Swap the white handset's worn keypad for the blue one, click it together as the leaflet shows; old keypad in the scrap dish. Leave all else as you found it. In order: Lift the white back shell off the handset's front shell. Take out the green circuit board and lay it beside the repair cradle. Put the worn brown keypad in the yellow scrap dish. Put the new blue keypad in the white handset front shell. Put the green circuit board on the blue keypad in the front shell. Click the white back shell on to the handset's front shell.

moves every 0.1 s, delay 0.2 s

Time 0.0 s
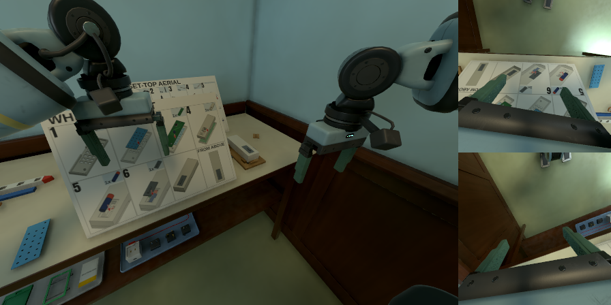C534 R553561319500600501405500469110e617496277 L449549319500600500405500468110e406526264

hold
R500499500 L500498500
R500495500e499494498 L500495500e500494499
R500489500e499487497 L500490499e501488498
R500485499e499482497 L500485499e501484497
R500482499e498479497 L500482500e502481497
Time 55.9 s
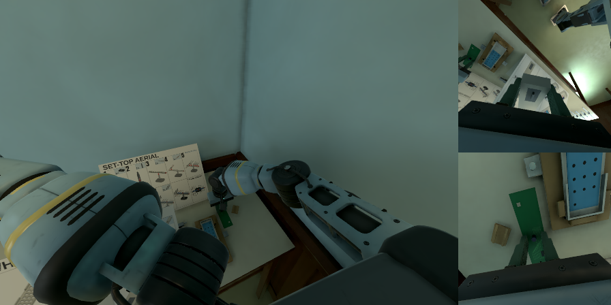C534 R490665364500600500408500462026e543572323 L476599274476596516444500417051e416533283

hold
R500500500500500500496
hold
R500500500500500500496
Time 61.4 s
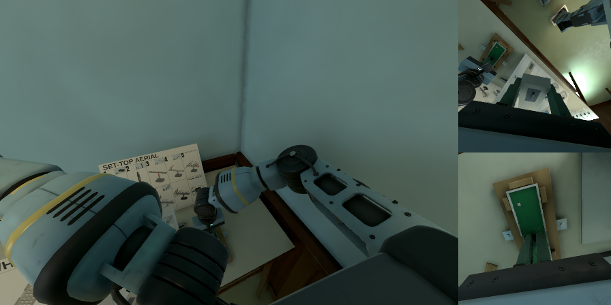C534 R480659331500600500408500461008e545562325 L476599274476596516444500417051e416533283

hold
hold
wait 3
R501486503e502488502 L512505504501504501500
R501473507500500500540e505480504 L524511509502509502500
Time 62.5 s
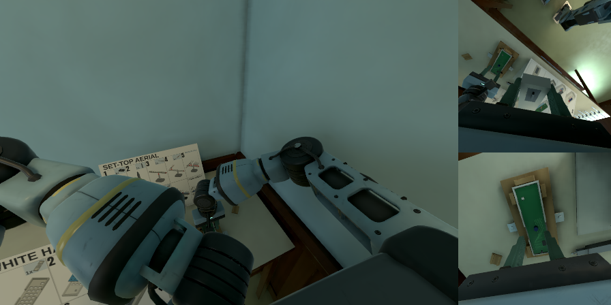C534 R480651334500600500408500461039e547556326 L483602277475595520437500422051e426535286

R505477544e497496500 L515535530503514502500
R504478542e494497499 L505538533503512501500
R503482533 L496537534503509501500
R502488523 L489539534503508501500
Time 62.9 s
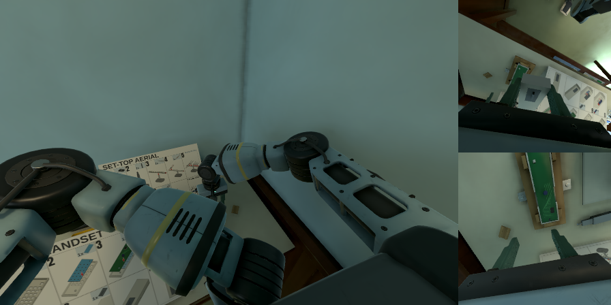C534 R483639356500600500408500461066e548553327 L497617288477593529420499440051e439542288

R500493512 L486538535503508501500
L485538534503507501500
R500501500 L486537532503507501500
L487535530502507501500
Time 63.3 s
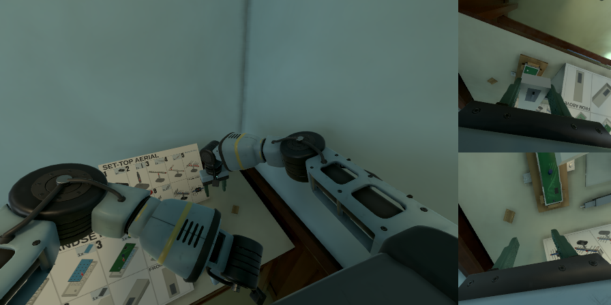C534 R484633366500600500408500461066e545553326 L494634303480591536413500451051e437549289

L491531522502505501500e496522497
L495525512e495525496
R500500500 L497514504501501500500e495518497
hold
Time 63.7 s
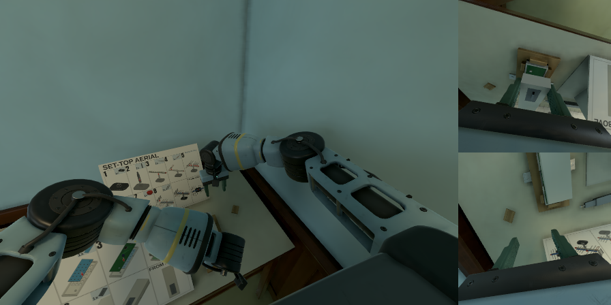C534 R484634367500600500408500461066e545553326 L489649315481589541408499460051e435558288

L500500500
hold
hold
hold
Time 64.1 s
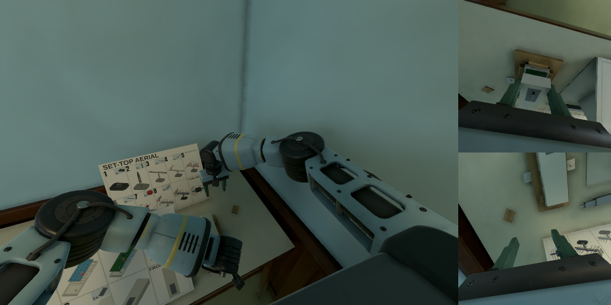C534 R484634367500600500408500461066e545553326 L489653316482589542408499461051e434562287

hold
R500499501
hold
hold
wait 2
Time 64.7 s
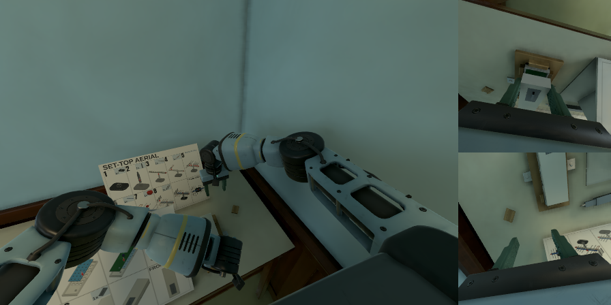C534 R484634367500600500408500461066e545553326 L489653316482589541408499461051e434563287

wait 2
L500502500
L501505500
L501505500499500500500
L500504500
L500504500
L500504500
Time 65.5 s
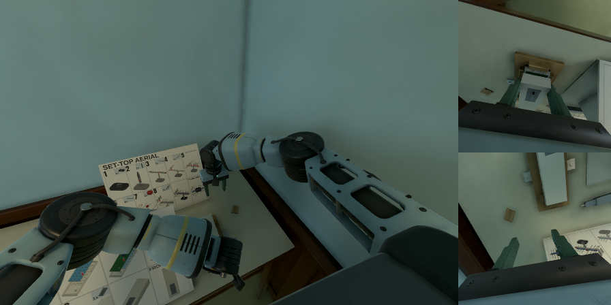C534 R484634367500600500408500461066e545553326 L489654316482589541408499460051e434564287

L500504500
L500504500
L500504500
L500505499
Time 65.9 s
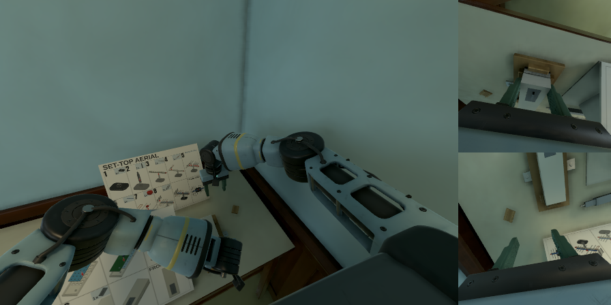C534 R484634367500600500408500461066e545553326 L489656316482590541408499461051e434565287

hold
L500504500
hold
hold
L500502500
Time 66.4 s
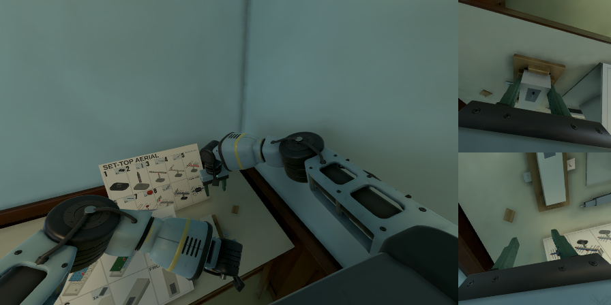C534 R484634367500600500408500461066e545553326 L489657317481589542408499460051e435565287

R500500501 L500500500
L500498500
L500496500
L500497500500500500500
hold
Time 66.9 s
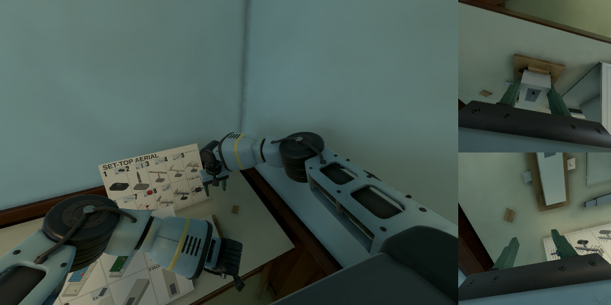C534 R484634367500600500408500461066e545553326 L489656316481589541408499460051e435565287

hold
hold
L500501500
L500503500500500500521
hold
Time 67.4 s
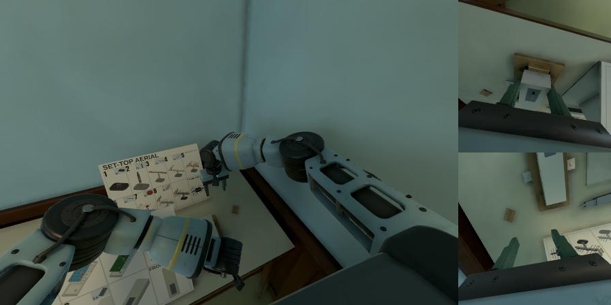C534 R484634367500600500408500461066e545553326 L489656316481589541408499460051e434565287

hold
hold
L500498499
L502487494
